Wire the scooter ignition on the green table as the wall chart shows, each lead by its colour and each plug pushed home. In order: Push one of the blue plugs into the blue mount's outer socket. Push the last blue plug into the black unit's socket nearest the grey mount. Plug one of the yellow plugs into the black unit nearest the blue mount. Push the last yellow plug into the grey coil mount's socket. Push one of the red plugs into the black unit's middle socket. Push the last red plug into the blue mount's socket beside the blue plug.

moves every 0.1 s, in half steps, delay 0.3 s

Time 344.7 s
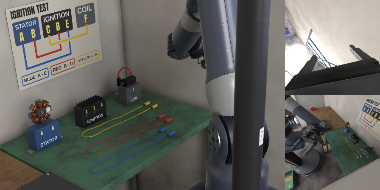C524 R583603565600506498504475597110e540541508

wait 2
R498502500504500501500
R494508503511498505500
R488514504517496508500
R482518504524496511500
R477522507530498512500
R473528510536498515500
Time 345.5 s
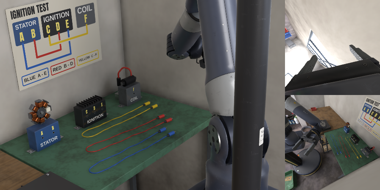C524 R582605566600509500503468595110e539541507

R467532509541498521500
R461536507548500524500
R455540508550502528500
R449544509555504531500
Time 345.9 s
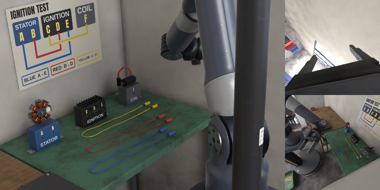C524 R576611568598520506507445583110e537540506

R445544508557508535500
R438544506558510539500
R432544505558514541500
R430544501558518543500
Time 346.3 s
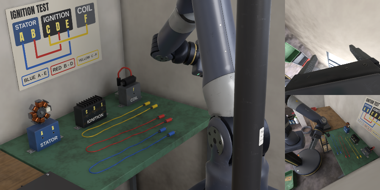C524 R565621570592537514524419554110e535540505

R425546500557522545500
R423542496553526547500
R423540494549528548500
R422536490545530546500
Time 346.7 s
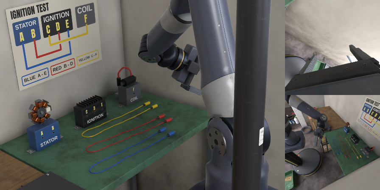C524 R551629570582553523550415517110e533540503

R422534488543534547500
R426530488538534545500
R430526487532532544500
R436522487528532541500
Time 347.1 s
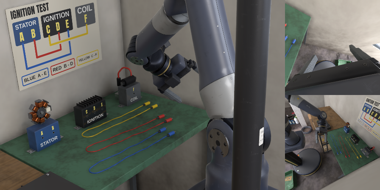C524 R534638569566569529575438475110e530540501

R442518486523530537500
R446514485519528534500
R454510486514524530500
R462508489511520525500
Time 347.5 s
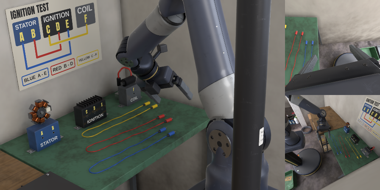C524 R517644566549580533578476442110e527539498

R473508492509516519500
R479506493506512513500
R489502495503506508500
hold
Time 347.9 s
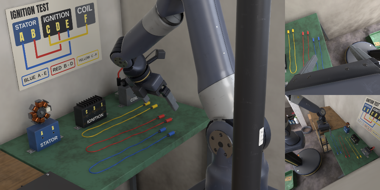C524 R508646564539585534570497429110e527539496

hold
hold
hold
hold
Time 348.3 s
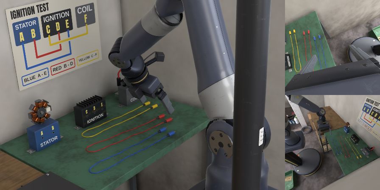C524 R507646563537586535568500427110e527539496

hold
R502498500
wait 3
B502498500
B508489500
B517477500
R503502506 B526466501
B531459501
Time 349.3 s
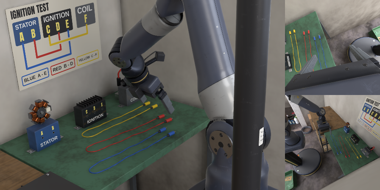C524 R507646564537586535568500427110e527539498

B533456501
B533457501
B528463500
B521473500
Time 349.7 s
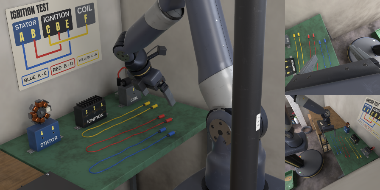C524 R509646583537586535568500427110e530539519

B511485500
hold
hold
hold
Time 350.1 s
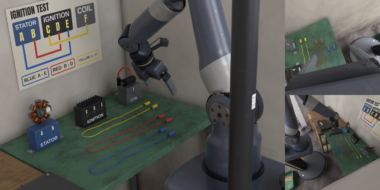C524 R512646601537586534568500427110e532539534

hold
hold
hold
R502500500
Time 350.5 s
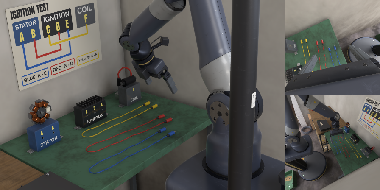C524 R512646601537586535568500427110e532539534

R502510500e500510500
R502526500e500526500
R500540500e498540500
R500548500e498544502
R502548500e496544503
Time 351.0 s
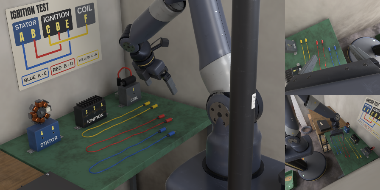C524 R512648601537586535568500427110e532540534

R502542500e500542500
R502530500e505540495
Re505522493
hold
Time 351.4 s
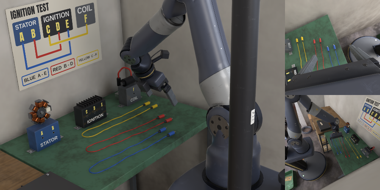C524 R512658601537586535568500427110e531549535

R500500500
hold
hold
R506518503500500500460
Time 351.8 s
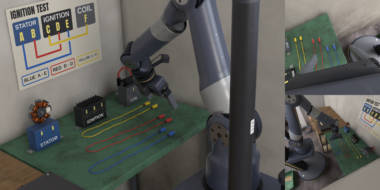C524 R512661601537586535568500427110e532554534

R511538509500500500460
R518562516500500500460
R523580519500500500460
R523586519500500500460
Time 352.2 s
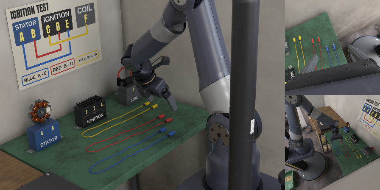C524 R513665602537586535568500427095e530555536

R516580514500500502460
R511564507500500502460
R504544501
R502522500
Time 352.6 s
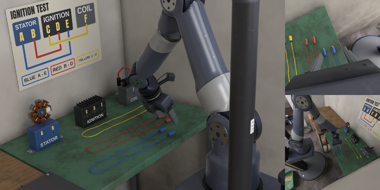C524 R517683606537586534568500427059e524562548

hold
hold
hold
hold
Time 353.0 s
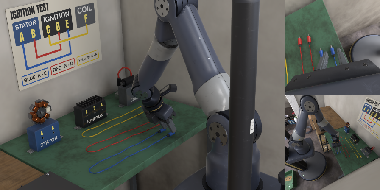C524 R518689606537586534568500427028e522565552

R503510504502502498500
R505522505
R505526505
R505522503
R504512501
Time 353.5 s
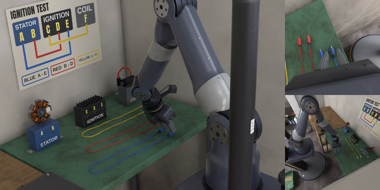C524 R518691607538586535568500427028e521566553

hold
R502500500
R500500500500500500472
hold
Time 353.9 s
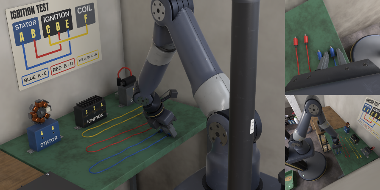C524 R518695607538586535568500426028e519569556

hold
hold
hold
R502498500
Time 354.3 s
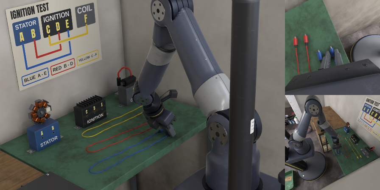C524 R518695607538586535568500426011e519569556

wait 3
R490484497500494500500
R475470495500484502500
R456458492500474502500
R440456488500468500500
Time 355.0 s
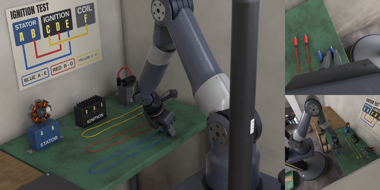C524 R518694607538586535568500427011e519569556

R429464485500464500500
R423476484500462500500
R419486483500462500500
R417494481500462500500
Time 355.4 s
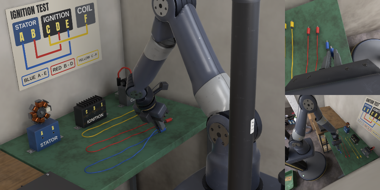C524 R507686606529586542582500442011e520564548

R417498481500460500500
R417498481500460502500
R416498479500462502500
R414498477500462502500
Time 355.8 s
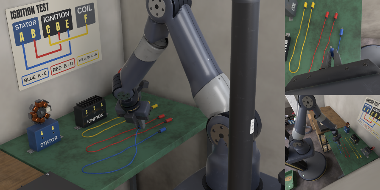C524 R489683602517586549595499468011e516563542

R414498479500462500500
R416498479500462500500
R414498477500460500500
R416498477500462502500
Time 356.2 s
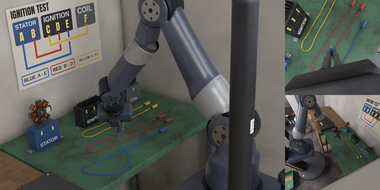C524 R468683597500586551600500500011e510565539

R416498477498462502500
R416498477498460500500
R416496479500462500500
R416498477500462502500
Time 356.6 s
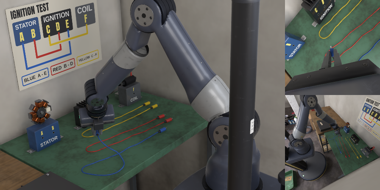C524 R451683593487586550597500526011e506566537

R416500479500462502500
R417500481500462500500
R422502488500464500500
R431506497500468502500
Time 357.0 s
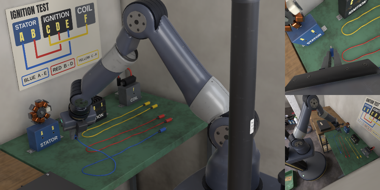C524 R430683588472586543583500555011e499571536

R446508505500476502500
R463506509500484502500
R483502506
R498500502500498500500
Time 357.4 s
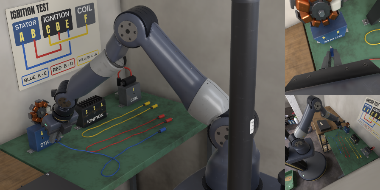C524 R415685587463586535568500573011e493578538

hold
hold
hold
hold
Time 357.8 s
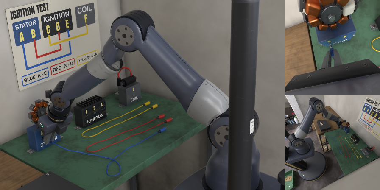C524 R412686588462586534566500575011e492579539

R502496500
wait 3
R502498502
R499496504
R495496507
R493498509
R495500509
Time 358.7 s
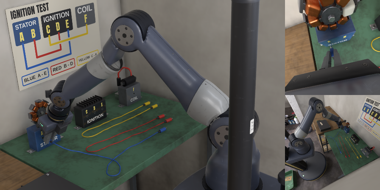C524 R412685588462586534566500575011e492579539

R495498507
R493498507
R491496509
R491496509
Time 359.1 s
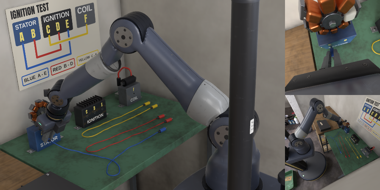C524 R410685590462586533566500575011e491580540

R489496510
R487496512
R486496514
R486496514
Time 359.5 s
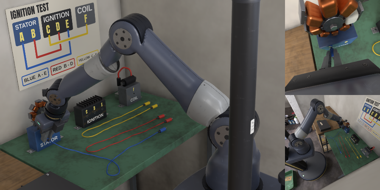C524 R409685591463587533566500575011e490582541

R500498500500500502500
R500498500503500504500
hold
hold
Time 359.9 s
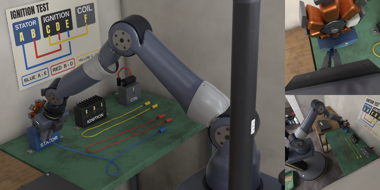C524 R409685591463587532566500575011e490583541

hold
hold
R502498500500500500500
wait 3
R502498500500500500517
R502496500500500502500
R502496500
hold
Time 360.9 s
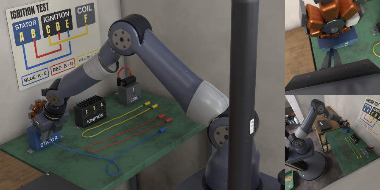C524 R409685591463587533566500575011e490582541

R506494499500502502500
R520484495500508502500
R540476495500516500500
R561474500500524500500
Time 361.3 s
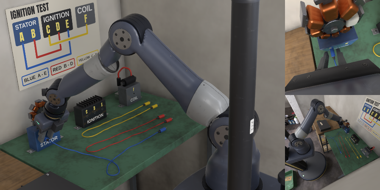C524 R409685591462586533566500575028e490582541

R576480508498532500500
R583488517498538500500
R584496521500538500500
R582502525500538500500
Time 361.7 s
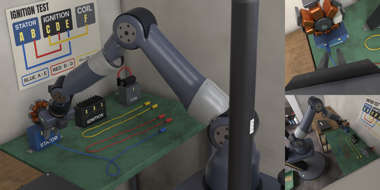C524 R416681591465586538574500568028e495576539

R584504527500540500500
R584504525500540500500
R582504523500538500500
R584504525500538500500
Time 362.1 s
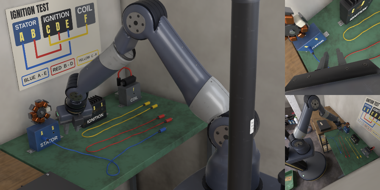C524 R436680596478586546591501541028e502570539

R584502525500538500500
R582502523500538498500
R582504523500538498500
R584504523500538500500
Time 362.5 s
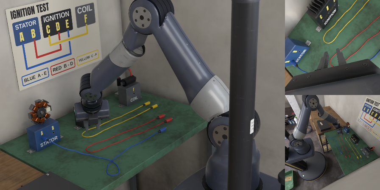C524 R452681600490586550599502517028e506568540

R584504523500540500500
R584504523500540500500
R580504521500538500500
R582504521500538500500
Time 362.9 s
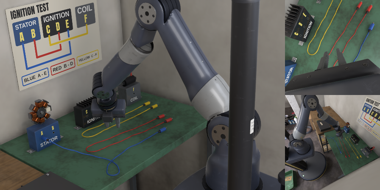C524 R472682606507586550599502484028e511566543

R582506521500538500500
R577510520500538498500
R573516516498538498500
R569520515498536500500
